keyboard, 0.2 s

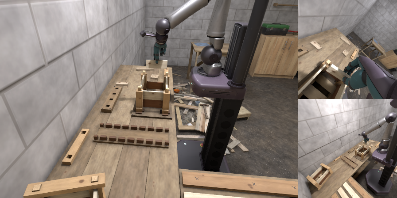R 58 359 1065, 1 100 -5, -3 5 100, 5, tips 15 36 124, 24 56 126, 6 56 125, -10 42 56, -22 42 51. Base. Camera 606, 1 51 86, 100 -3 0

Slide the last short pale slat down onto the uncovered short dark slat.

> a1 f16 w15 e3 x5
